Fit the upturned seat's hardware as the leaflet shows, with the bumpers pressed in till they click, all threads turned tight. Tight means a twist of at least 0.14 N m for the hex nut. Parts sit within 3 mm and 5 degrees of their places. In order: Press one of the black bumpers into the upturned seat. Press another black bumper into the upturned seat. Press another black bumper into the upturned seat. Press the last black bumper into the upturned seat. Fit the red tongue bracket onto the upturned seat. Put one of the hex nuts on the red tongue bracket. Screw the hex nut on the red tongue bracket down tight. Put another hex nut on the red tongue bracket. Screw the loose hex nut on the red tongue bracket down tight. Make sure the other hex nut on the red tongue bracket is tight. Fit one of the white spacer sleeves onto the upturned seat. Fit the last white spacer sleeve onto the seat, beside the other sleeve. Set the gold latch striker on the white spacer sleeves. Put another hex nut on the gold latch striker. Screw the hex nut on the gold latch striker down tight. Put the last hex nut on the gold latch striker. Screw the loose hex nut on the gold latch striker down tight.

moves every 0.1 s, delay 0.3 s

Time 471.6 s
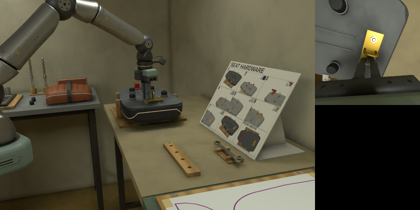C514 R484573572500600500551500414012e416477527

R501501500500517500500
R501501500500518500500
R501501500500519500500
R501501500500519500500
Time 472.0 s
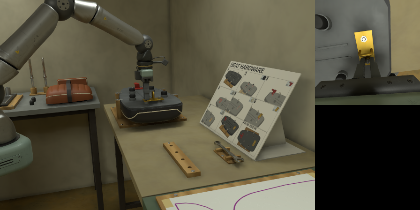C514 R484573572500600500517500401012e414477529

R501501500500519499500
R501501500500519499500
R501501500500519500500
R500501500499513500500
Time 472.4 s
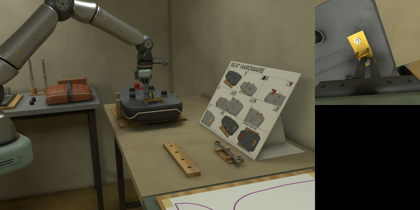C514 R484573572499600500490500400012e413477531

hold
R500501500500502500500
hold
R500501500500501500510
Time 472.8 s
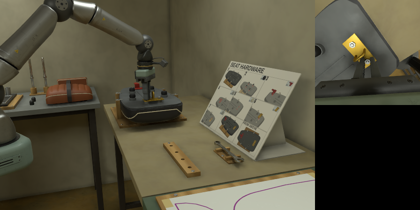C514 R485573572500600499467499406013e412478533

R500501500500501500507
hold
hold
hold
